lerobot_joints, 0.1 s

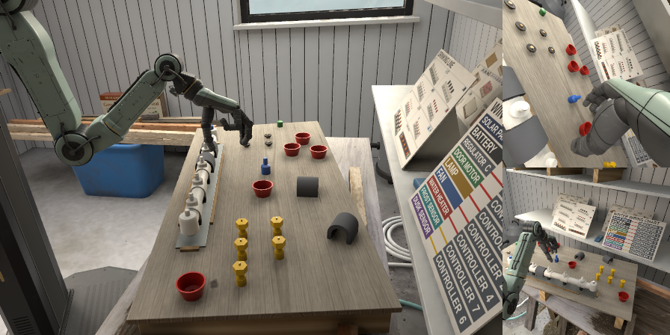R joints 5 3 127 -9 -89 -21, 551 -79 845, 4 -34 -94, 100 10 0, 75, tips 19 9 149, 31 103 150, 8 103 150, -13 48 80. Torso joints 566. Base. Camera 396 -1098 1264, 19 88 -44, 97 -24 -7
{"j1.pos": 5.2, "j2.pos": 2.7, "j3.pos": 127.3, "j4.pos": -8.9, "j5.pos": -89.1, "j6.pos": -20.8, "grip.pos": 65, "thumb_x.pos": 19.2, "thumb_y.pos": 9.0, "thumb_z.pos": 148.6, "index_x.pos": 31.0, "index_y.pos": 103.3, "index_z.pos": 149.9, "middle_x.pos": 8.1, "middle_y.pos": 103.3, "middle_z.pos": 149.8, "ring_x.pos": -13.5, "ring_y.pos": 48.1, "ring_z.pos": 79.7, "t1.pos": 566.5, "forward.pos": 0.0, "left.pos": 0.0, "turn_left.pos": 0.0}

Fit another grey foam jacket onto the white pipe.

{"j1.pos": 11.6, "j2.pos": 5.5, "j3.pos": 123.4, "j4.pos": 1.8, "j5.pos": -87.5, "j6.pos": -31.5, "grip.pos": 65, "thumb_x.pos": 18.9, "thumb_y.pos": 9.5, "thumb_z.pos": 148.7, "index_x.pos": 30.9, "index_y.pos": 102.6, "index_z.pos": 149.8, "middle_x.pos": 8.1, "middle_y.pos": 103.1, "middle_z.pos": 149.8, "ring_x.pos": -13.5, "ring_y.pos": 48.0, "ring_z.pos": 79.1, "t1.pos": 566.5, "forward.pos": 0.0, "left.pos": 0.0, "turn_left.pos": 0.0}
